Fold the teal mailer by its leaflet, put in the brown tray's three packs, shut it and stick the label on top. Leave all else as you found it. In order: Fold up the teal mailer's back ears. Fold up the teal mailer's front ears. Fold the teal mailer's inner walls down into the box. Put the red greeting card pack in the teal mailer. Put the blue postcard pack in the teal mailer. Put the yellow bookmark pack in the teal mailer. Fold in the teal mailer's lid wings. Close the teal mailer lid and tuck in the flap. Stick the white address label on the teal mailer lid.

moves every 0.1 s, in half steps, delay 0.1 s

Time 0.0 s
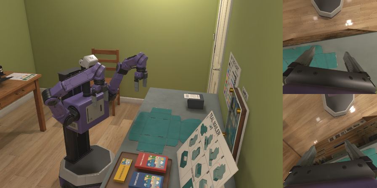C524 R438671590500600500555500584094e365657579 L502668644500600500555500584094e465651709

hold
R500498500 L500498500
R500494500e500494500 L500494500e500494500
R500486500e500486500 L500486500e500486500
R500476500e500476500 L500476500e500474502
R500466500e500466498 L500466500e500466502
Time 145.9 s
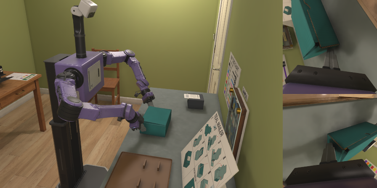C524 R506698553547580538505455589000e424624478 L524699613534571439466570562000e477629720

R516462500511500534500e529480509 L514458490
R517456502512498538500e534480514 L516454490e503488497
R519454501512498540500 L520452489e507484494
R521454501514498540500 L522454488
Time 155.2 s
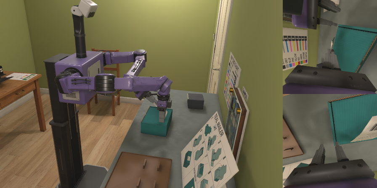C524 R531676545501600500527500596035e459605506 L525664575577560478443580517000e500616668

R512512555e525510535 L483558504498502490500
R518520588e539514558 L475560508498502490500
R521524608500502500500e545518571 L471560509497500488500
R522528610500502500500 L473560509495500489500
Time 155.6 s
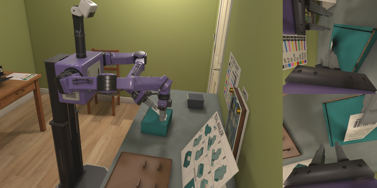C524 R533677552500600500527500596035e462606510 L523672576579556476446583517000e500619667

R520534604 L477560508495500487500
R517540582 L483550504497500488500
R509546553 L488532503
R504538526 L496512501499500496512
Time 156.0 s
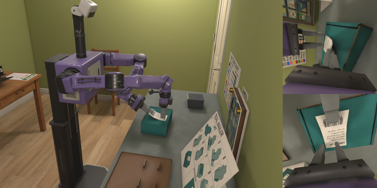C524 R536683569500600500528500596035e468609523 L519682577583550475452587515000e500623664

R500526508 L500496500
R500510502 L502492500
hold
L488494503501498504500
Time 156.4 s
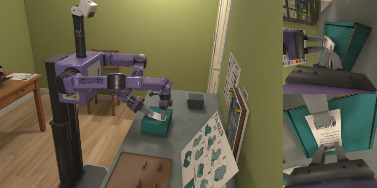C524 R537687572500600500528500596035e470611526 L519683577584548475454588514012e500623663

L468494510502498510500
L443494521505488519500
L427496529506472532500e500490475
L428512533506460542500e496510468
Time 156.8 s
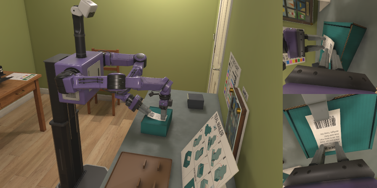C524 R537687572500600500528500596035e470611526 L514682579582552477450585514012e500622663

L437538528508458548500
L462570520507468546500
R500502500 L488598509505482538500
R488502503 L506594500502492526500
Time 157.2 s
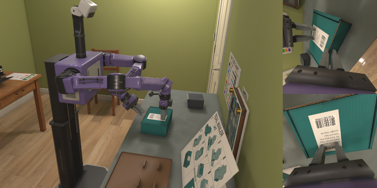C524 R537687572501600500528500596035e470612526 L504686583570571495429570504012e500625659

R469502508e493494479 L508566500
R450502515e489488472
R437504518e486486469
R433504519e487484472
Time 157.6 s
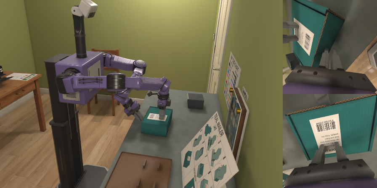C524 R533687573501600500528500596035e469610523 L505698583562579499421562502012e499634660

R433504519
R435502519
R433502519
R444504516
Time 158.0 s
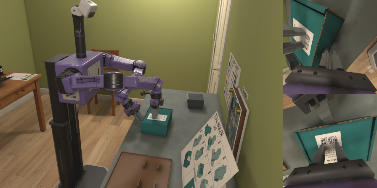C524 R522687576501600500528500596035e466607519 L505699583562579498421562503012e499634660

R466504511
R486494503
R498476500e497494497
R508456482 L500484516499500504500
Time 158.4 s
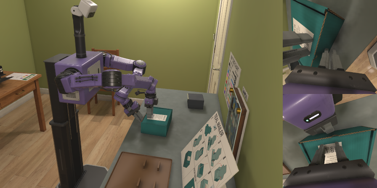C524 R515688578501600500528500596035e465605517 L505699583562579498421562503012e499634660

R516444449 L499454546501500510500
R514440418504500499505 L505424569500502516500
R508442401506500499500e450486424 L519404574501504518500e504456604
R493448392510500498500e437492413 L543404563503512522518
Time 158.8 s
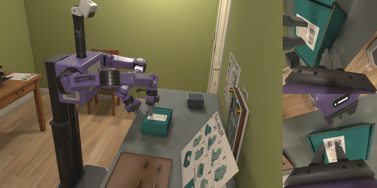C524 R517680572500600500528499596037e462602513 L505693589558581498419558503012e500630667

R480452389512500497500e425498408 L573414552504524524500
R472456388514500497500e417504408 L596426546504534524500
R468456389514500497500e410508411 L607436547503538522500
R468456389516500496500e408512420 L604440560502532518510
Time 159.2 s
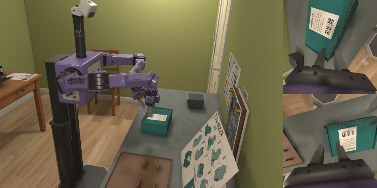C524 R515672554503600507528493596040e450601498 L514679598547588494413547513030e498625685

R466456389516500496500e406516429 L596444577501520514500
R470464406512500497500 L589446591
R481478441508500500500 L585448600501504506500
R491490473 L570456588501500504500
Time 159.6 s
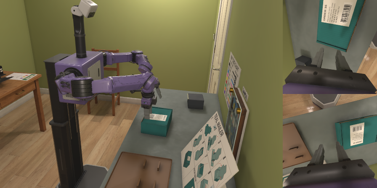C524 R510665537505599515528484595040e435603485 L531669609537592489412539526040e494622698

L544474559
hold
hold
hold
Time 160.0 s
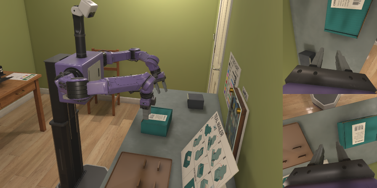C524 R509663533505598517528482594040e433604484 L539664621536593489411537526040e490620705

hold
hold
L500500502
hold
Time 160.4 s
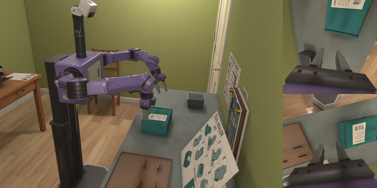C524 R509663533505598517528482594040e433603484 L539664620536593489411538526040e490620705

hold
hold
hold
hold
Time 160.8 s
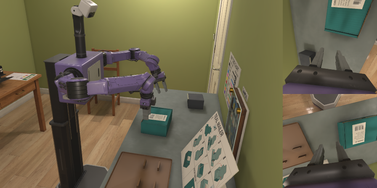C524 R509663533505598517528482594040e433603484 L539664621536593489411538526040e490619705

hold
hold
hold
hold
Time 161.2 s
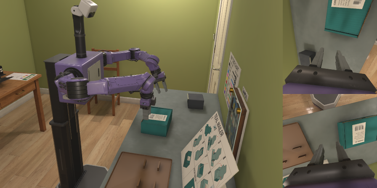C524 R509663533505598517528482594040e433603484 L539664621536593489411538526040e490619705

hold
hold
hold
hold
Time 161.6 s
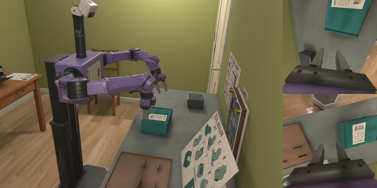C524 R509663533505598517528482594040e433603484 L539664621536593489411538526040e490619705

done
